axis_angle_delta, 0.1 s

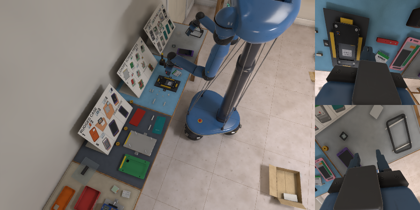R 399 -331 144, 34 -13 -93, -33 -95 1, 50. L 444 117 55, 13 -3 -99, -1 -100 3, 2. Base. Camera 33 1256 1518, 22 -47 -85, -93 -37 -4

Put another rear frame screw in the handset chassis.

right position: 0.0 0.0 0.0
left position: -2.5 3.6 -0.1; rotation: 0.51 -0.49 0.71 0.7; gripper: 0.0
base: 0.0 0.0 0.0
